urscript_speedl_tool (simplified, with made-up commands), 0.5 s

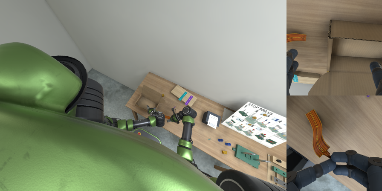R 269 891 182, 4 100 7, 96 -6 29, 0, tips 0 -6 128, 12 4 130, -12 4 129. L 105 882 277, 22 87 45, -87 -4 50, 126, tips 0 75 145, 12 -74 147, -12 -74 146. Base. Camera 981, 0 90 44, 100 0 0

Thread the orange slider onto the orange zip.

right: speedl(in_tool([-0.103, 0.087, 0.126, 0.06, -0.07, 0.00]), a=5)
right: rq_move(255)
right: set_thumb([0.000, 0.000, 0.000])
right: set_index([0.000, 0.000, 0.000])
right: set_middle([0.000, 0.000, 0.000])
left: speedl(in_tool([-0.027, -0.151, -0.013, 0.09, 0.20, -0.02]), a=5)
left: rq_move(0)
left: set_thumb([0.000, 0.000, 0.000])
left: set_index([0.000, 0.000, 0.000])
left: set_middle([0.000, 0.000, 0.000])
set_base([0.000, 0.000, 0.000])
